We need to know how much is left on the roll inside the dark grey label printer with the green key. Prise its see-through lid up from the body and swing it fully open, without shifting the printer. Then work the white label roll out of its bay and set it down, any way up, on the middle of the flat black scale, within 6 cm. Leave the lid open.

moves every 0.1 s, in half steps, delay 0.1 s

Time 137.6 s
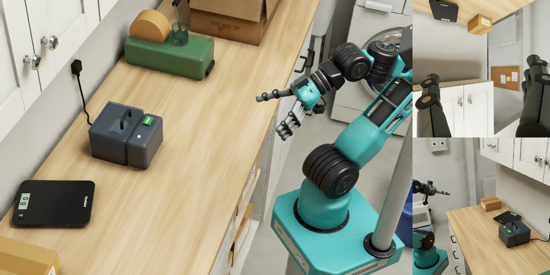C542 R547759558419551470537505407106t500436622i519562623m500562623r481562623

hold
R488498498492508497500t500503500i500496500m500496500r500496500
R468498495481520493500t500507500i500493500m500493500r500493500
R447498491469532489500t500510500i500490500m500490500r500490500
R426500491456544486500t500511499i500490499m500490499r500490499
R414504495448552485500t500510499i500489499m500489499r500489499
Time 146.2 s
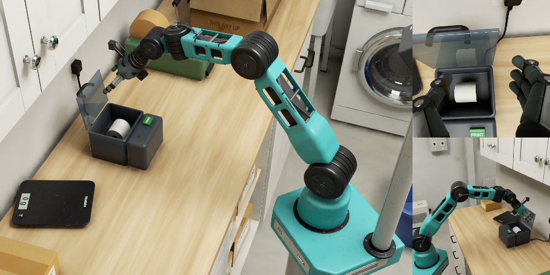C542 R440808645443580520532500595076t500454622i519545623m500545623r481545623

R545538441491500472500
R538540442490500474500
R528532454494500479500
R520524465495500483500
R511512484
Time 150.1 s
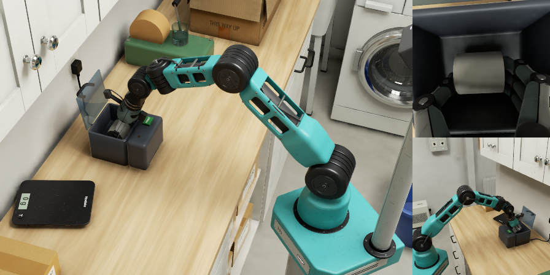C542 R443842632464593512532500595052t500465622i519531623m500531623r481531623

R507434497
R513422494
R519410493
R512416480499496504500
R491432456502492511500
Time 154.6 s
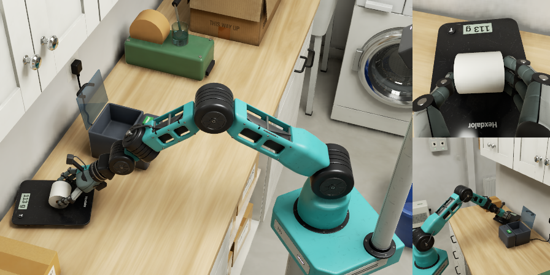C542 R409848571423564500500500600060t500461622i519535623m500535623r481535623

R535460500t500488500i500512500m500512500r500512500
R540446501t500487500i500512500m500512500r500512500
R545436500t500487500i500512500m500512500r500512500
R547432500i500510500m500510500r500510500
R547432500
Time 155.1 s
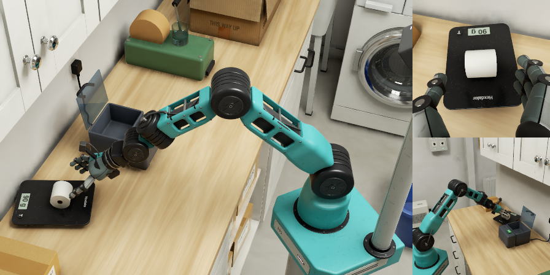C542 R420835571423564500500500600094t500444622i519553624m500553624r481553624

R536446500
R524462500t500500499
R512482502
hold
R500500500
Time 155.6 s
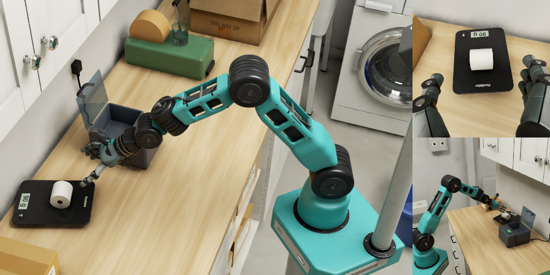C542 R427824572423564500500500600101t500442622i519557623m500558623r481558623

hold
hold
hold
hold
hold
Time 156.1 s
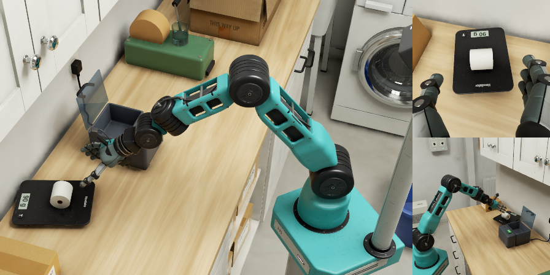C542 R427824572423564500500500600101t500442621i519557623m500558623r481558623

hold
Rt500500501
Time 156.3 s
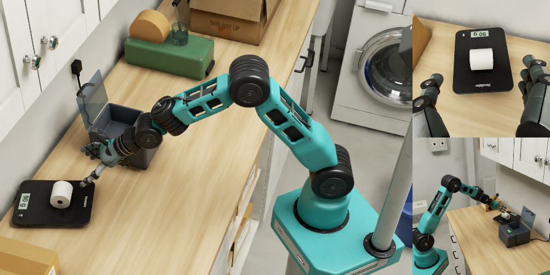C542 R427824572423564500500500600101t500442621i519557623m500558623r481558623

done
